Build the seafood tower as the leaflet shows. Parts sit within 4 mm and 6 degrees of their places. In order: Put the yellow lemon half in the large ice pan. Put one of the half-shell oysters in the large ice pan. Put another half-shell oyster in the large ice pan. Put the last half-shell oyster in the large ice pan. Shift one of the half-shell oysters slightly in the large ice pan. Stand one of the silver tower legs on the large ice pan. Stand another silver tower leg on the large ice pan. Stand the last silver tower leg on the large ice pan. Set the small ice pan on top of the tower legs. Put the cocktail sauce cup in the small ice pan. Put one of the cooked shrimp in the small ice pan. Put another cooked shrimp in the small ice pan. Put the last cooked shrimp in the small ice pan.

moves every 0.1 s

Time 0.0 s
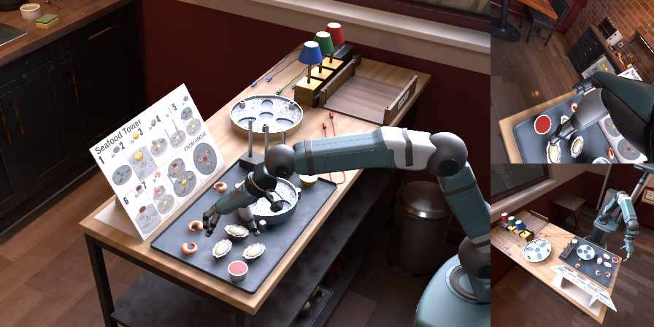C536 R490747517500600501400500505096t515488623i521606624m504606625e607689514

hold
R500499500
R500496500e500496500
R500491500e500490500
R500486500e500485500
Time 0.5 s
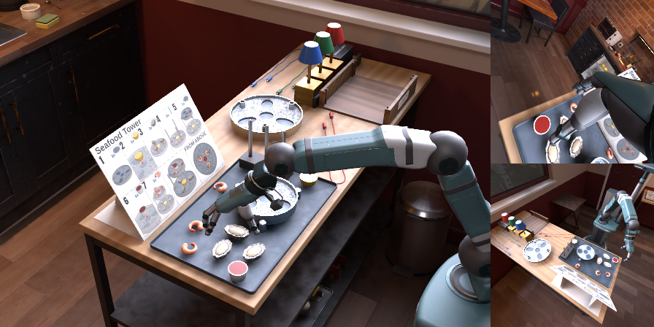C536 R490745517500600501400500505096t515488623i521606624m504606625e607687514

R500482500e500481500
R500478500e500479500
R501474500e501477500
R501473500e501478500
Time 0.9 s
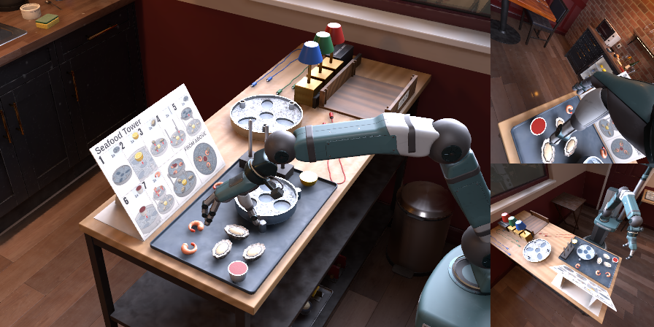C536 R490737517500600501400500505096t515488623i521606624m504606625e607679514

R500475500e500479500
R500478500e500479500
R500479500e500478500
R500478500e500478500
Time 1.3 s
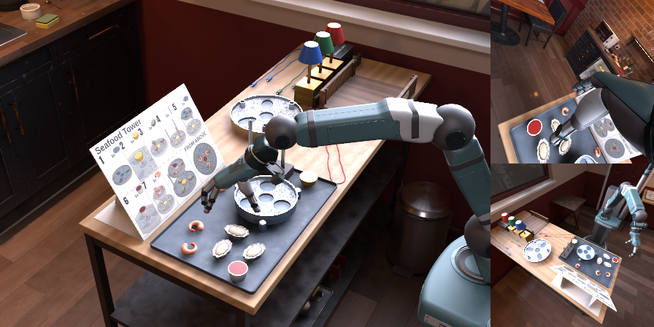C536 R490727517500600501400500505096t515488623i521606624m504606625e607670514

R500479500e500478500
R500478500e500478500
R500477501e500478500
R500478501e500478500
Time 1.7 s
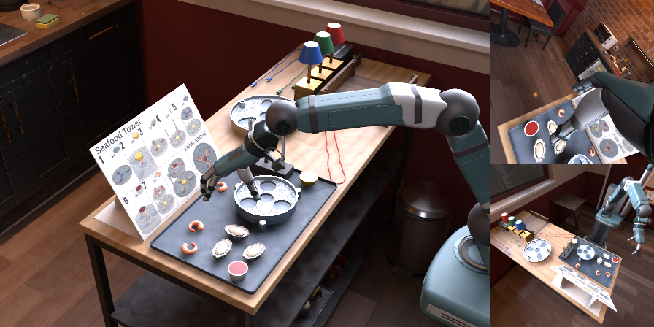C536 R490718517500600501400500505096t515488623i521606624m504606625e607661514

R500478500e500478500
R500479500e500478500
R500477500e500478500
R500478500e500478500
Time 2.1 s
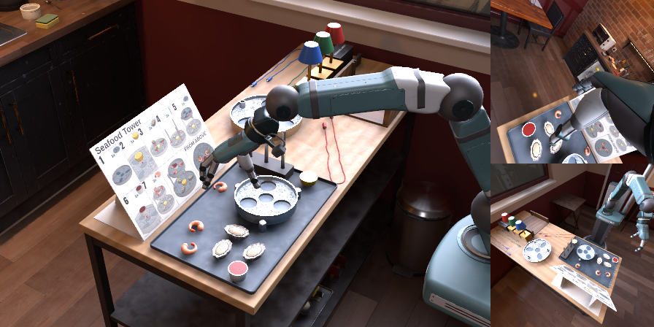C536 R490709517500600501400500505096t515488623i521606624m504606625e607652514

R500478500e500478500
R500480500e500478500
R500477500e500478500
R500479500e500478500
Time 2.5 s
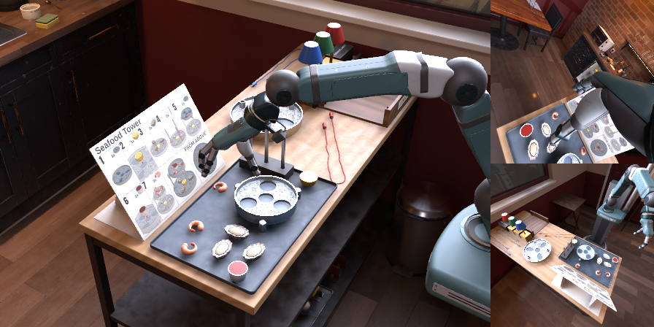C536 R490700517500600501400500505096t515488623i521606624m504606625e607643514

R500478500e500478500
R500478500e500478500
R500477500e500478500
R501478500e500478500
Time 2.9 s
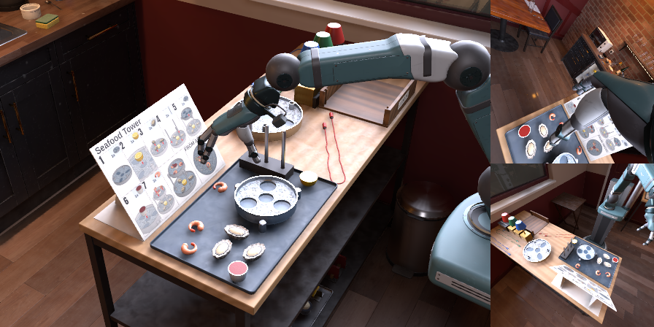C536 R490690517500600501400500505096t515488623i521606624m504606625e607634514

R500479500e500478500
R500479500e500478500
R500481501e500478500
R500484501e500478500
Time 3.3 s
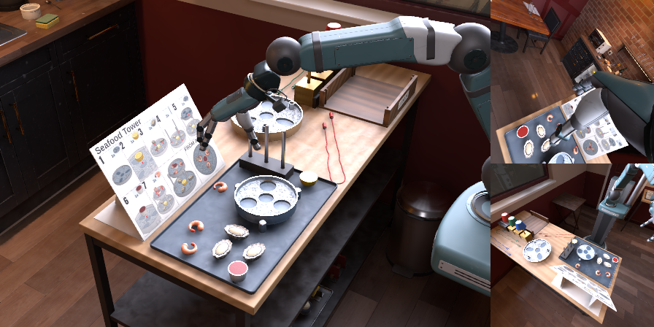C536 R490682517500600501400500505096t515488623i521606624m504606625e607624514

R500489500e500484500
R500494500e500492500
hold
hold
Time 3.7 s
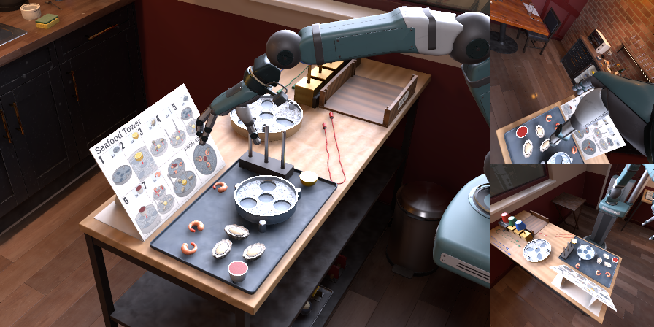C536 R490679517500600501400500505096t515488623i521606624m504606625e607620514

hold
hold
B500500499
B501500494
B502500486
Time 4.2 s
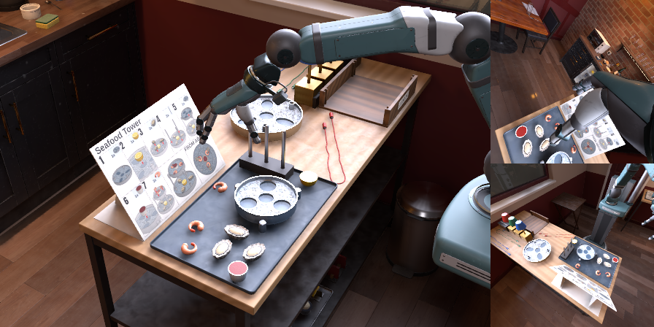C536 R490679519500600501400500506096t515488623i521606624m504606625e607620514

B504500477
B505500469
R500500501 B506500461
B507500454
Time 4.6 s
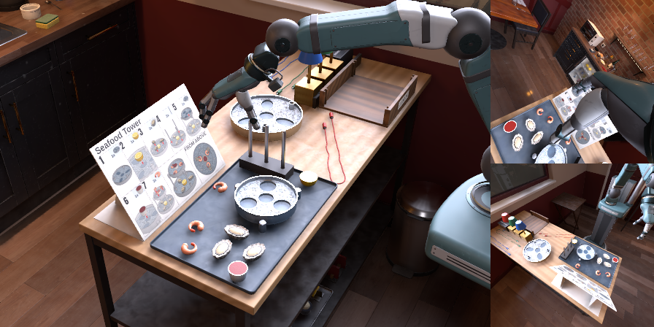C536 R490679536500600501401500516096t515488623i521606624m504606625e607620520

R501499501 B509500447
B510499441
R500500502 B510499435
B511499429
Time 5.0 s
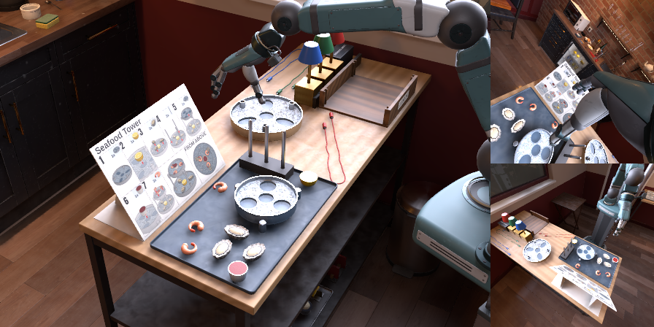C536 R496679568500600501405500533096t515488623i521606624m504606625e607620530

B512499425
B513499421
B513499418
B514499415
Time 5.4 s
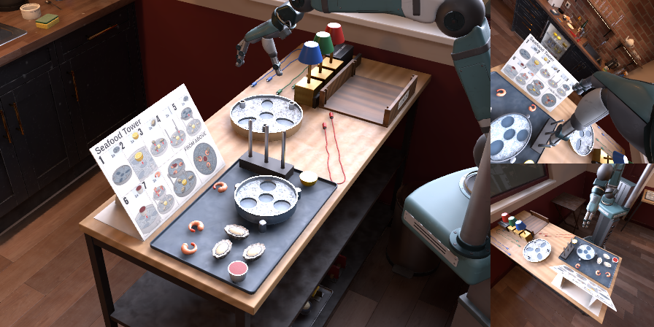C536 R511679607500600501415500553096t515488623i521606624m504606625e611620545

B514499413
R501499501 B514499412
B514499411
B514499412
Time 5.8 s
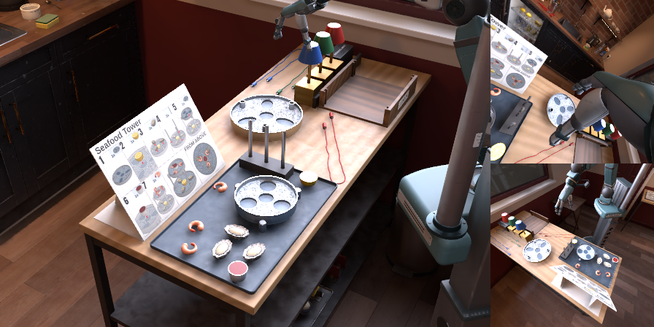C536 R538679644501600501431500573096t515488623i521606624m504606625e619620559

R501500500 B514499413
B514499415
B513499417
B512499421
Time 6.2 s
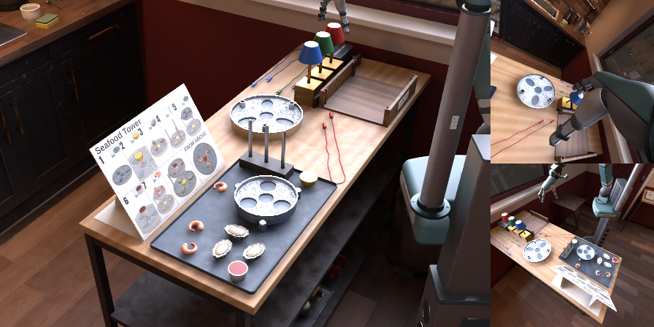C536 R571679673501600500451500587096t515488623i521606624m504606625e629620571

B512499426
B511499432
R500500500 B510499436
B509499442
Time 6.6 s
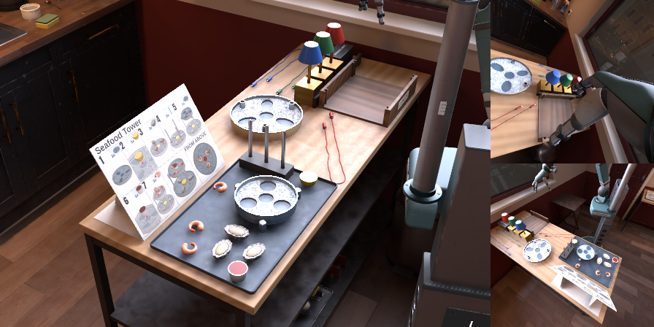C536 R602679689501600500469500595096t515488623i521606624m504606625e640620578

B509499449
B508499456
R499500499 B506499463
B504499471
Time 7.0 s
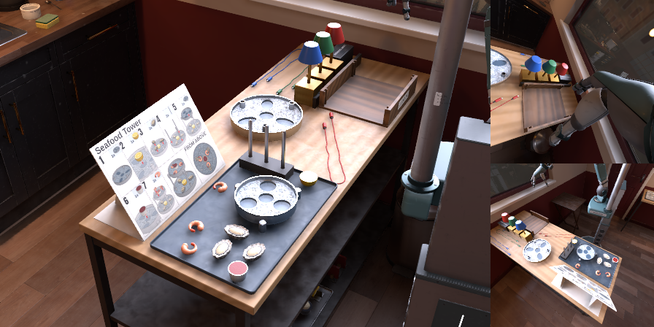C536 R623679696501600500480500598096t515488623i521606624m504606625e648620582

B503499479
B502499487
R499500500
B503500506
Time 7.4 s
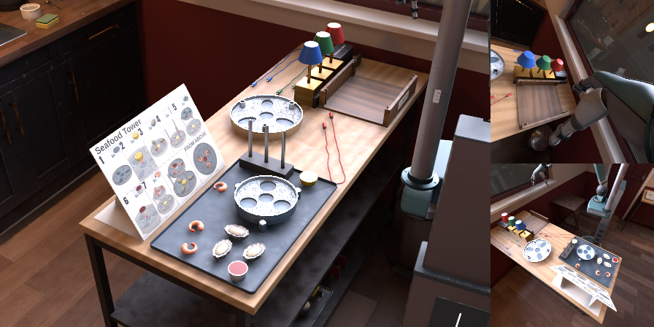C536 R628679698500600500484500599096t515488623i521606624m504606625e651620582

B508500517
R501500501 B515500530
R500501502 B520500541
B525501553
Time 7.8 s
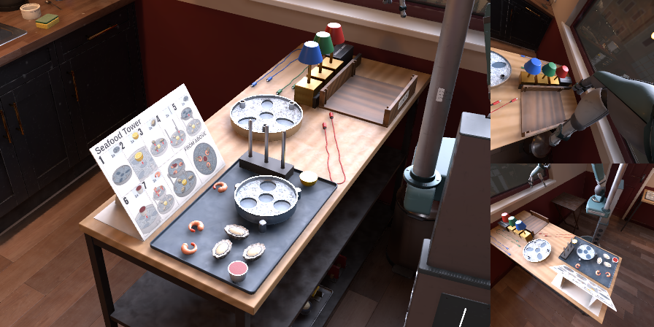C536 R617679701500600500475500597096t515488623i521606624m504606625e649620587

B529501563
R499499500 B534502571
R500500501 B537502577
B540503584
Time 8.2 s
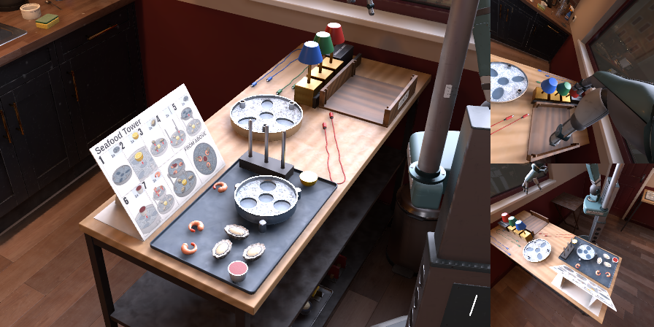C536 R589679705500600500457500590096t515488623i521606624m504606625e643620598

B541503586
R499500499 B542504588
R499500500 B541504586
B541504585
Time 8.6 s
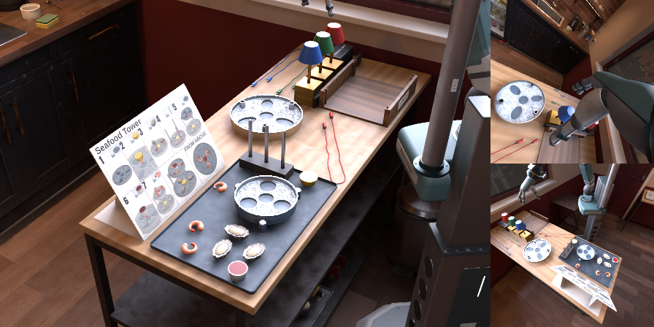C536 R554679701500600500436500577096t515488623i521606624m504606625e633620611

B539504579
B537503574
B533503566
B529503558
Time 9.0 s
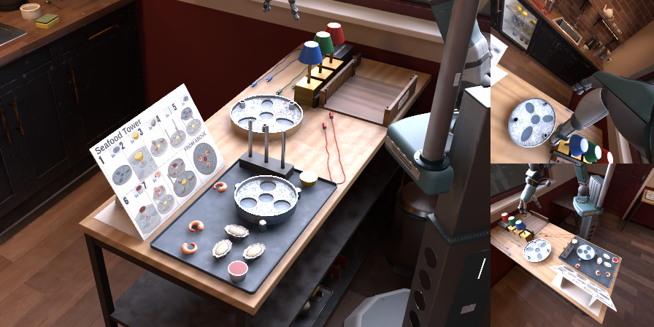C536 R526679691500600500422500562096t515488623i521606624m504606625e621620619

R501499499 B525502549
R501499500 B520502537
B514501525
R501500500 B508501515
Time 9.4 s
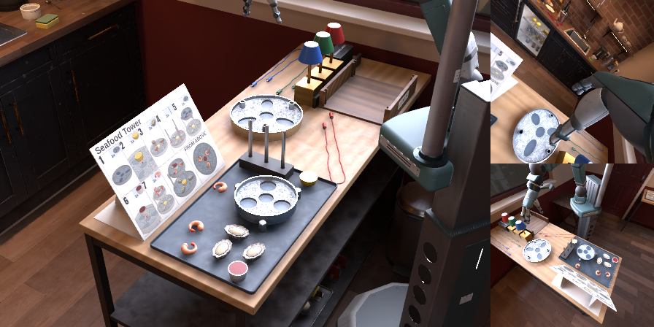C536 R513679685500600500416500554096t515488623i521606624m504606625e614620623

R502500500
hold
R501499500
hold
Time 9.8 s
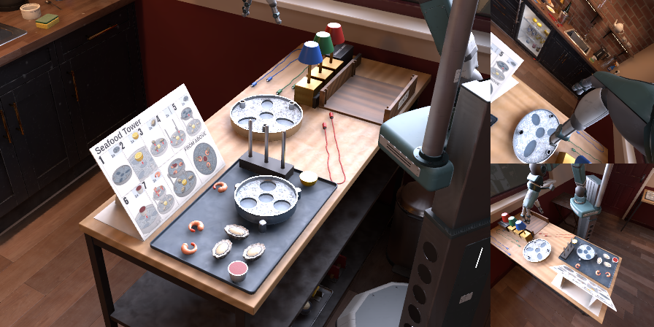C536 R513679685500600501416500554096t515488623i521606624m504606625e613620624

hold
hold
hold
R508499498t500509501i500491501m500491500
R517500495500501500500t500512501i500488501m500488500
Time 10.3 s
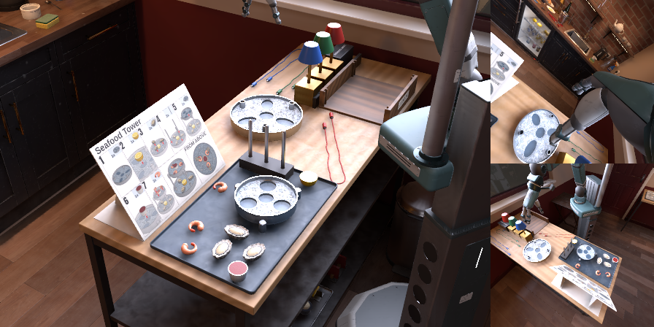C536 R514679684501600500416500554096t515490624i521603625m504604625e614620623

R533505489500502500500t500513501i500487501m500488500
R545513483500502500500t500511500i500490500m500488500
R549526477t500509501i500495501m500497500
R545538473t500504500i500498500m500496500
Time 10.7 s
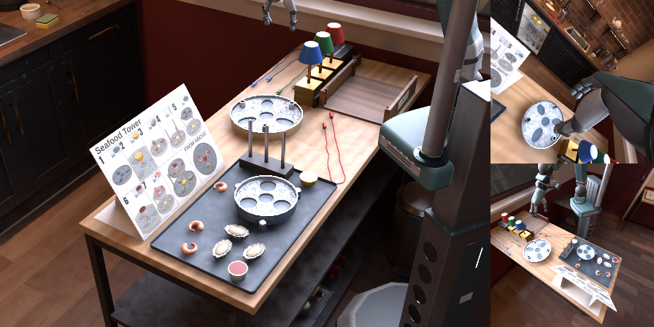C536 R529684677500600501417499556069t515505625i521589626m504590625e627614615

R539548472t500510500i500495500m500497500
R533552471499499499500t501521498i500486499m500492499
R528555470499498499500t500501500i500500499m500498500
R524556470500497499500t500492500m500501500
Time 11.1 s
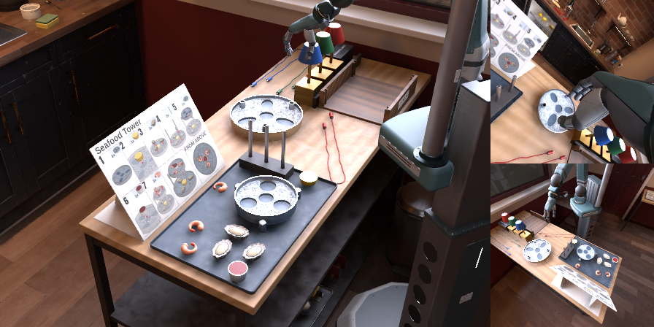C536 R543705665500600500416500555048t516520624i521580625m504585625e635612609

R520557469500496500500
R517558468500495500500i500503500
R514559466499494500500
R511559465499493499500
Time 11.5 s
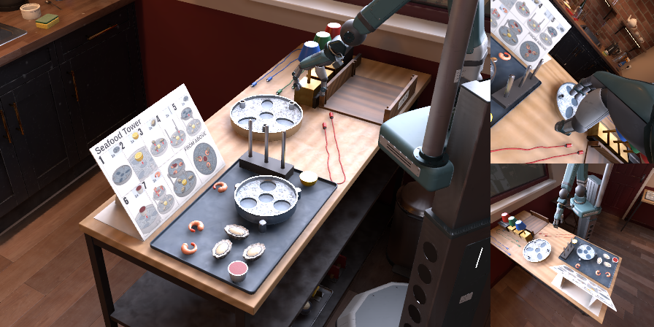C536 R551729652500600501413500549065t515507625i521588625m504587625e631613611

R508558463499492500500t500499500
R506556461500491500500
R502554458500490500500
R498551456499489500500
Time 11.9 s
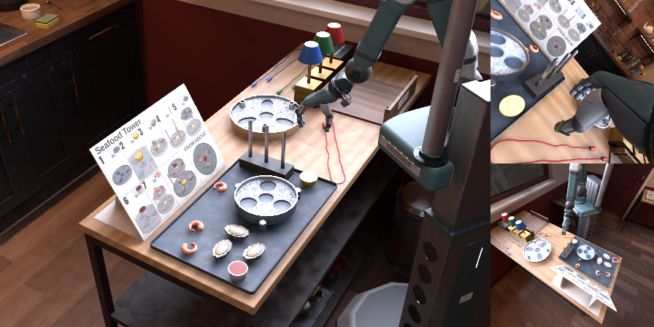C536 R553752637500600501407500537066t515506625i521588625m504587625e613619616

R493546455499488500500
R490537456500488500500
R491524465500490501500
R493513476500493501500
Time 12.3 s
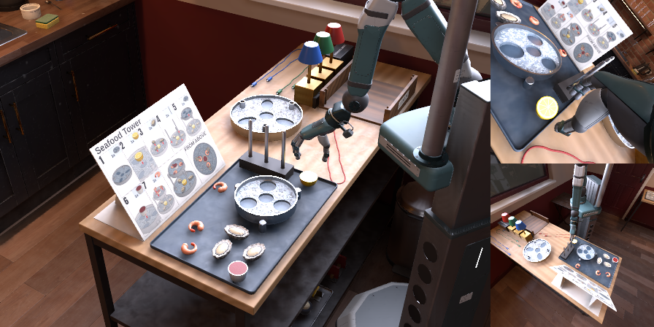C536 R550768621501600500402500522066t515506625i521588625m504587625e595629614

R496505487
hold
hold
hold
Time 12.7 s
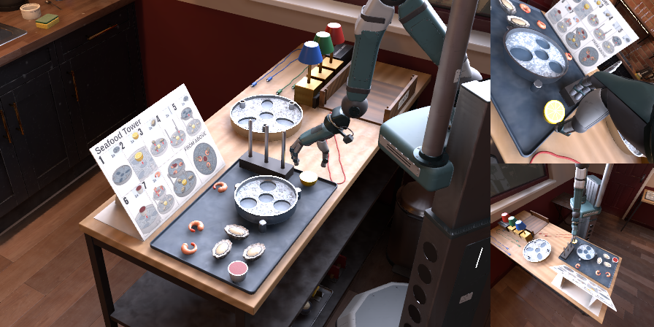C536 R549769618500600500402500519066t515506625i521588625m504587625e593630613

hold
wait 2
R500505500
R499512499
R499522498500499500500
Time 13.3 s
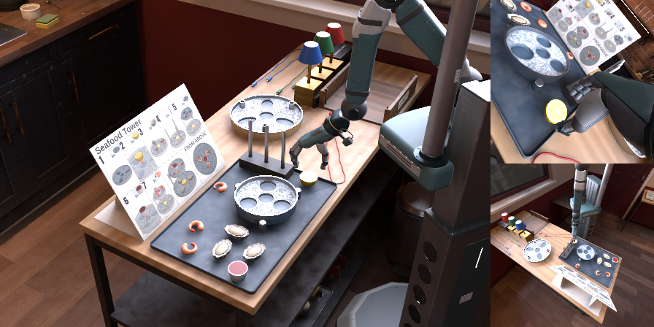C536 R549772617500600500402500519066t515506625i521588625m504587625e591632613

R498527497
R499524497500499500500
R499516498
R501508499
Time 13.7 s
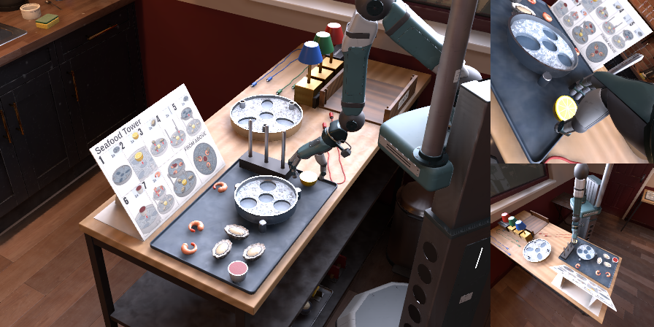C536 R548781616500600500402500518066t515506625i521588625m504587625e582640614

hold
R500500500
Rt500504500i500494500m500495500
hold
Rt500504500i500495500m500495500
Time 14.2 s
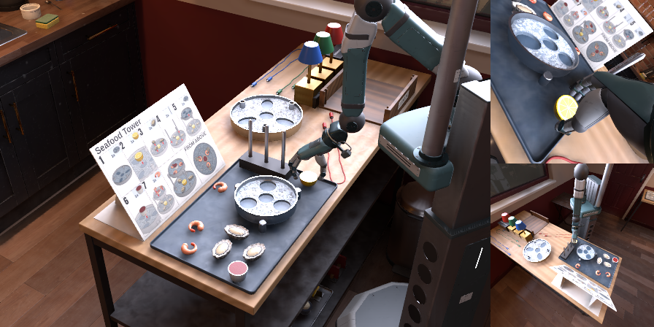C536 R548782616500600500402500518060t515509625i521583625m504584625e582641614

Rt500504500i500495500m500495500
Rt500504500i500495500m500495500
Ri500495500m500495500
Rt500499500i500501500m500495500
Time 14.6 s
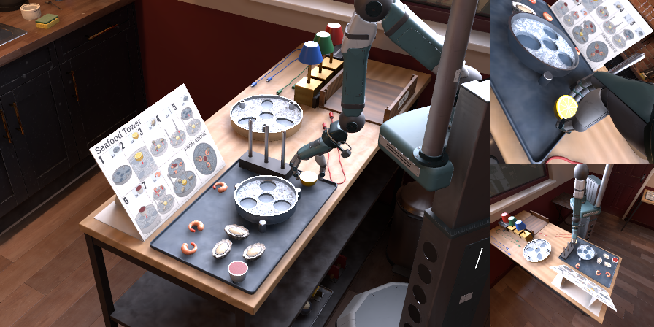C536 R548782616500600500402500518052t515512625i521579625m504578625e582641614

Ri500501500m500495500
Rt500501500i500499500m500501500
Rt500506500i500496500m500500499
Rt500511499i500493499m500499499
Rm500497499
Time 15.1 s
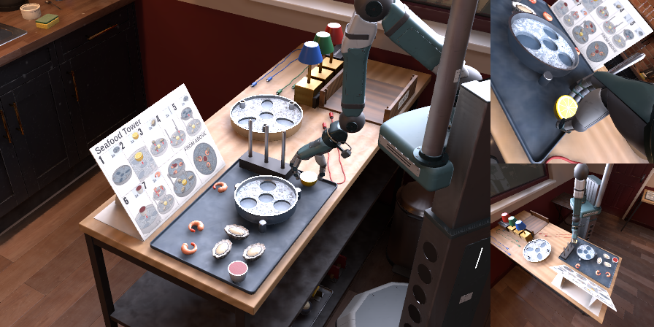C536 R548782616500600500402500518050t515512625i521578625m504577625e582641614

Ri500493499m500496500
Rt501509499
hold
hold
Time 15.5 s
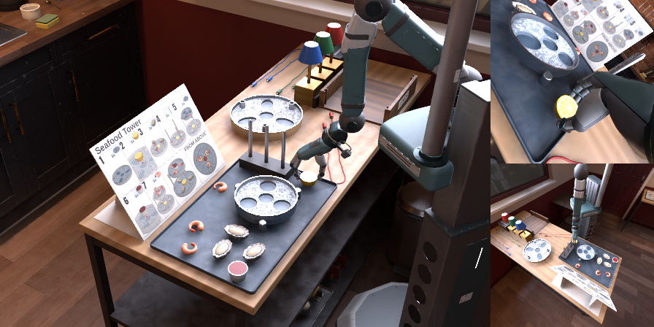C536 R548782616500600500402500518048t515514624i521577625m504576625e582641614

R500492501
R500484504500501500500
R501480515500504500500
R501481529500508500500
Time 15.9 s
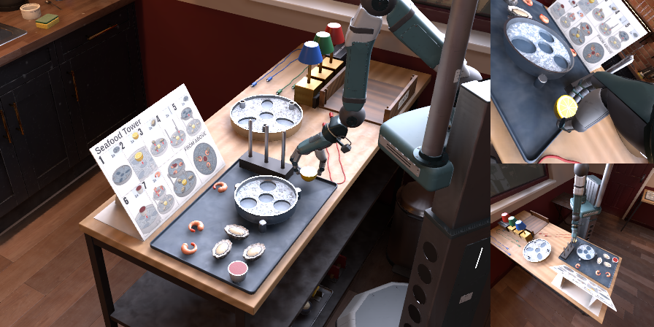C536 R548777619500600500402500520048t515514624i521577625m504576625e586636615

R499481544500512500500
R496481556500515500500
R494483562500515500500
R491487564500515500500
